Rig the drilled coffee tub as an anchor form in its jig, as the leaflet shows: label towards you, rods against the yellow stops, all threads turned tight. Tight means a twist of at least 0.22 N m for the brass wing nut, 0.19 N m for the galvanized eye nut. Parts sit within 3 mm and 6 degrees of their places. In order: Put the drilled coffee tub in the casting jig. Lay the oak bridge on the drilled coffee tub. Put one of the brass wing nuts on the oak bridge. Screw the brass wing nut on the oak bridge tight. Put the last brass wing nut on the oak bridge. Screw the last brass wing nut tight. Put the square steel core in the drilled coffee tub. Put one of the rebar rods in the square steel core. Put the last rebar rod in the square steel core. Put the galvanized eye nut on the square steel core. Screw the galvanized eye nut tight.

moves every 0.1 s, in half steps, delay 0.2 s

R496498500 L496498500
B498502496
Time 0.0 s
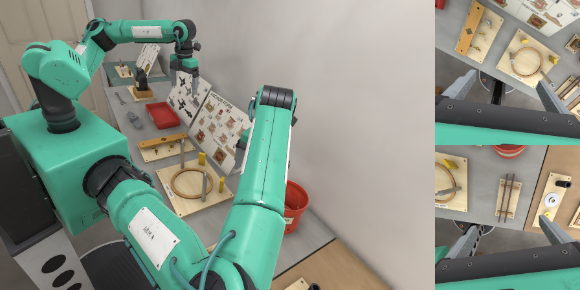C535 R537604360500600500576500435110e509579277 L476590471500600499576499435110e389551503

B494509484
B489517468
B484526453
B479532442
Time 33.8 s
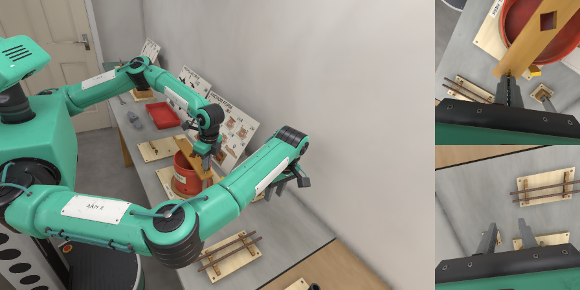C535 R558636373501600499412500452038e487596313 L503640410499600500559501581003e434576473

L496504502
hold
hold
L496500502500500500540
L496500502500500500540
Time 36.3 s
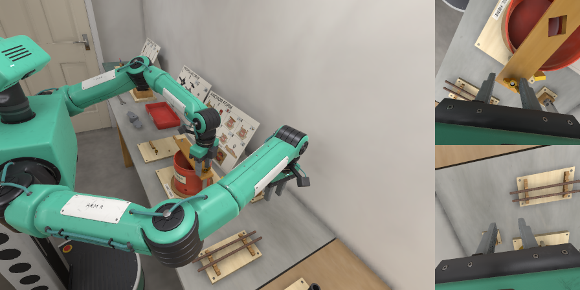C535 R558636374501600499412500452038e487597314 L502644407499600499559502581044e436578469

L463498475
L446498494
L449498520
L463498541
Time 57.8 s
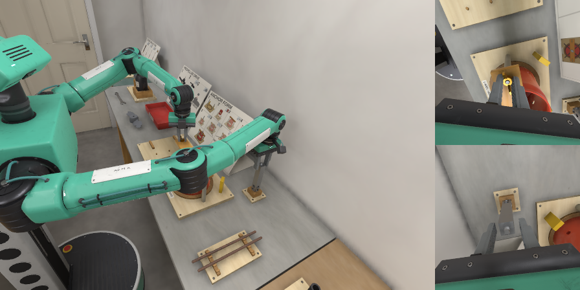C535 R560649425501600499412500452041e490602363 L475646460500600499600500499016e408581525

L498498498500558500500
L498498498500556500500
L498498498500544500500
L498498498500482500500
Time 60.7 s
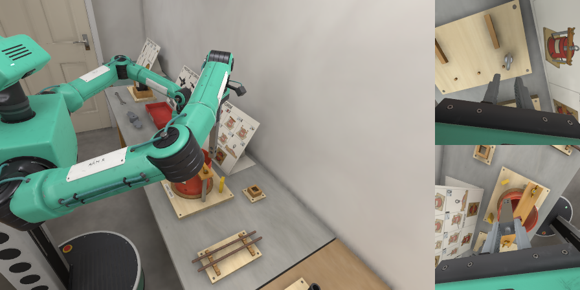C535 R504605433501600499459500409024e484574345 L471670507500600499600500508026e388597544

R430500506500484502500
R454498504500490502500
R480498501
hold
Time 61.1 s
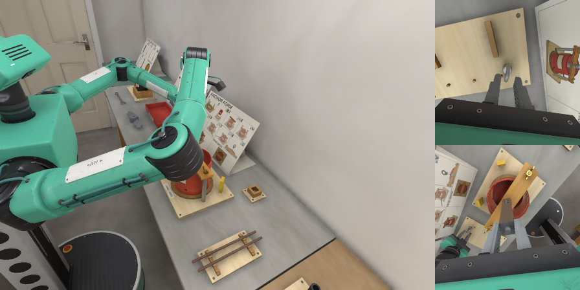C535 R490604435501600499471500404024e484573345 L471673509500600499599500513023e387599545

hold
L498498498
hold
R498498496
L498498496
hold
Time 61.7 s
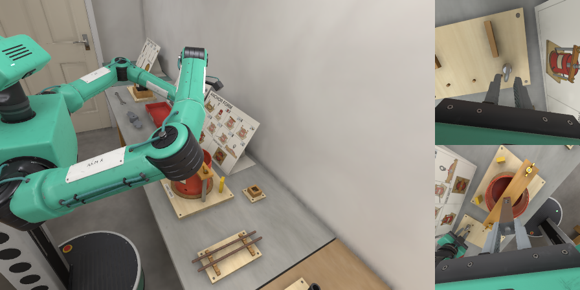C535 R489605435501600499472500404024e484573345 L471673509500600499599500513023e387599545

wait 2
R500498498
R500502498
R500506500
R500508500
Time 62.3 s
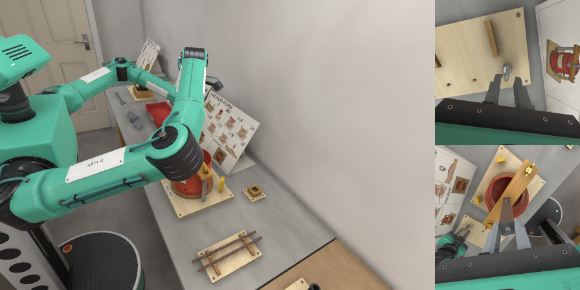C535 R489605435501600499472500404024e484573345 L471673508500600499599500513023e387599545

R500508498
R498506496
R498504496
R498506498
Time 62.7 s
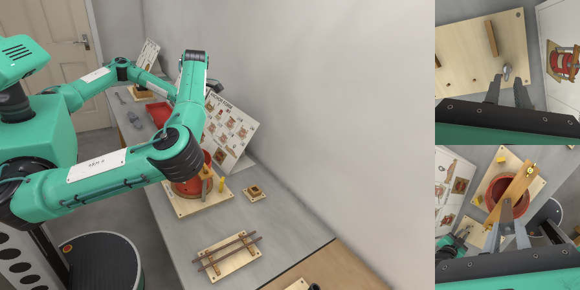C535 R490607435501600499472500404024e484575345 L471673509500600499599500513023e387599545

R498504498
R498502498
hold
hold
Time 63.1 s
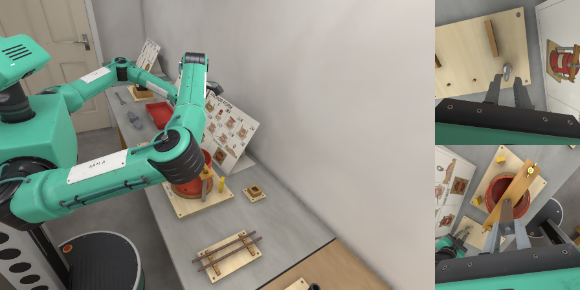C535 R490609435501600499472500404024e485575345 L471673508500600499599500513023e387599545

R498516498
R498538498e506516496
R498556496e510524494
R498560496e512530498
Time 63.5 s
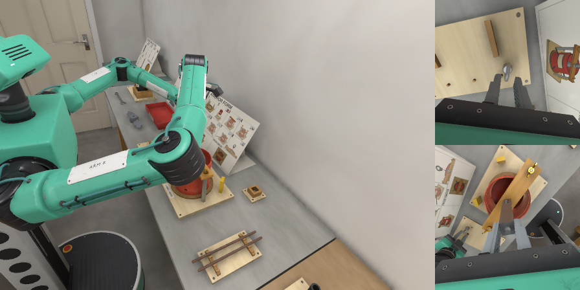C535 R490613435501600499472500404024e485577344 L471673508500600499599500513023e387599545

R500564498e512532498
R498564498
R498564498
R498564496
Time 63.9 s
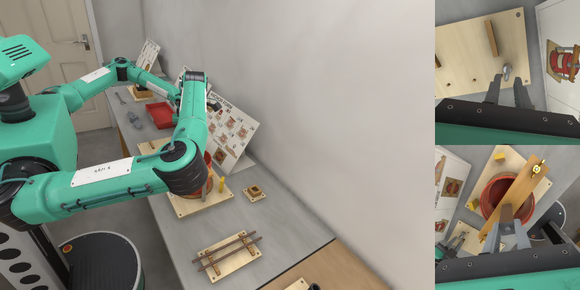C535 R490627435501600499472500404024e488583343 L471673509500600499599500513023e387599545

R500560496
R498558498
R498546498
R498534498
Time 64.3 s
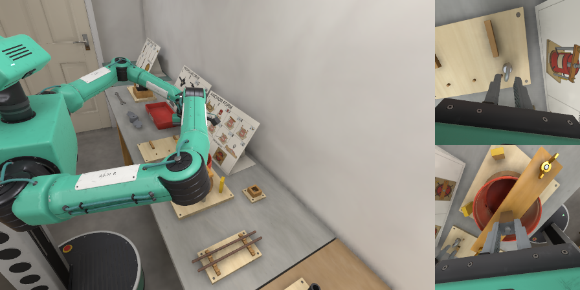C535 R490639435501600500472500404024e489588342 L471673508500600499599500513023e387599545

R498520498
R498512498
hold
R498498498
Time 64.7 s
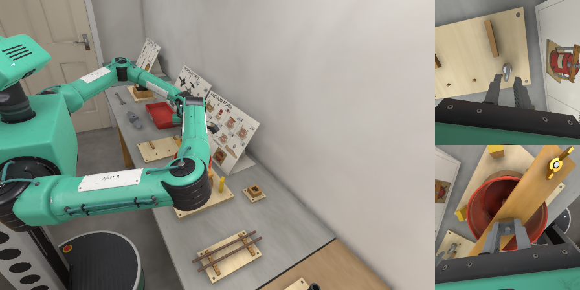C535 R490646435501600499472500404024e490592342 L471673508500600499599500513023e387599545

hold
hold
R498498498500500500516
hold
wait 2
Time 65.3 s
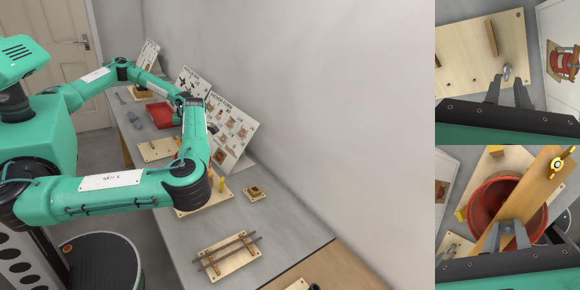C535 R490647435501600499472500404039e490593342 L471673508500600499599500513023e387599545

R500484498
R500460496e494476502
R507444476500496498500e493470484
R518446443498488494497
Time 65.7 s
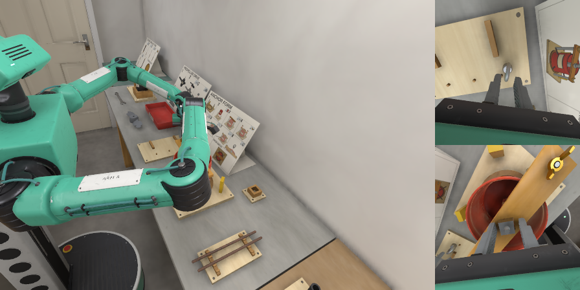C535 R490645435501600499472500404040e490591342 L471673508500600499599500513023e387599545

R529462411498482492500
R538482393498478492500
R540496389498476490497
R540502391498476490500e481512401
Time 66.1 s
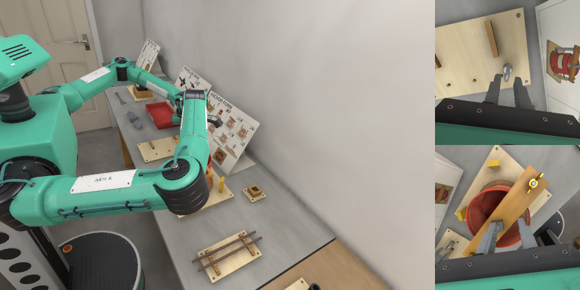C535 R494635422505600499481500402037e488588327 L471673509500600499599500513023e387599545

R538510393498476488500
R538520395498476488500
R536534399498476488496
R535546403500476490500
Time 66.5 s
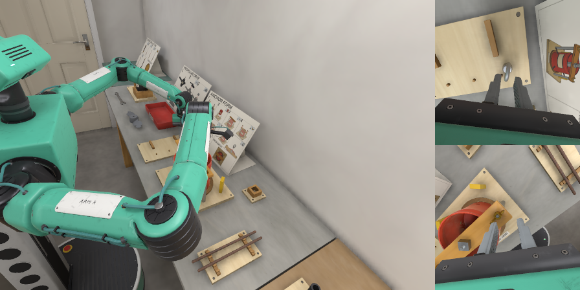C535 R503637400513599500499500400034e483592305 L471673508500600499599500513023e387599545

R533556409500476490500e461538413
R531566413500476488500
R529568419500478488496
R531570419502478490500
